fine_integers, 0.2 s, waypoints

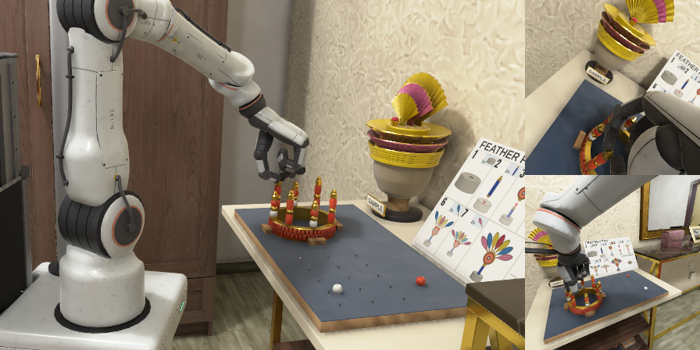R 361 401 126, 0 1 -100, 97 25 0, 0, tips 14 55 155, 36 76 158, 9 64 99, -14 59 88, -31 58 79. Camera 378 -963 527, -4 96 -27, 100 6 6
36140,40139,12599,-19181,-24784,-104,0,1373,5501,15530,3555,7554,15824,943,6353,9911,-1412,5886,8801,-3103,5811,7923

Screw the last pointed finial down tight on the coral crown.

36121,40081,12434,-19187,-24778,-83,0,1973,5801,15330,3217,7116,15478,943,6350,9831,-1416,5882,8815,-3064,5816,7927
